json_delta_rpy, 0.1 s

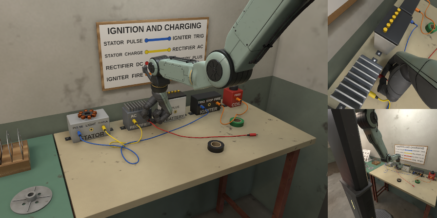R 681 63 37, 17 57 -80, -2 -82 -58, 0, tips 21 44 127, 25 67 130, 8 54 76, -13 52 67. Base. Camera -225 502 562, 79 -45 -42, -49 -87 1

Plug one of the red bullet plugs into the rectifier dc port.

{"arm": {"position": {"x": -1.8, "y": -0.1, "z": -0.5}, "rotation": {"roll": -0.1, "pitch": -0.3, "yaw": 0.6}}}
